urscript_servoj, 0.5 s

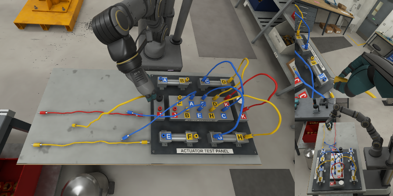R joints 23 28 8 47 31 83 -34, 555 -44 1101, -9 25 -97, 91 41 2, 3, tips 12 28 104, 14 48 105, 6 38 53. Torso joints 429. Base. Camera 755 -71 1482, -45 4 -89, -2 100 5
servoj([0.4085, 0.4933, 0.1421, 0.8225, 0.5389, 1.4494, -0.5948])
rq_move(247)
set_thumb([0.012, 0.028, 0.104])
set_index([0.014, 0.048, 0.105])
set_middle([0.006, 0.038, 0.053])
set_torso([0.429])
set_base([0.000, 0.000, 0.0000])

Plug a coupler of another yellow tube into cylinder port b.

servoj([0.4042, 0.5037, 0.1446, 0.8003, 0.5347, 1.4563, -0.6064])
rq_move(255)
set_thumb([0.016, 0.054, 0.092])
set_index([0.019, 0.022, 0.091])
